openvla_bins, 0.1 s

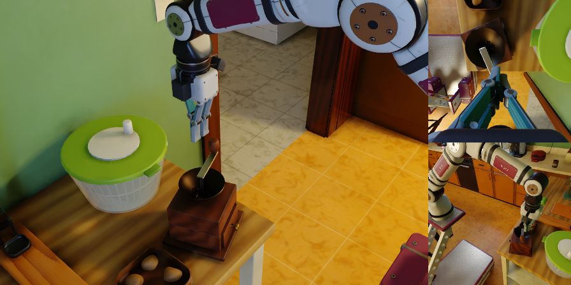R -34 -25 933, 3 79 61, -76 -38 53, 0. Camera 1653, -3 -78 -62

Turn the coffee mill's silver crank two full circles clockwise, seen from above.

126 127 135 128 128 128 0
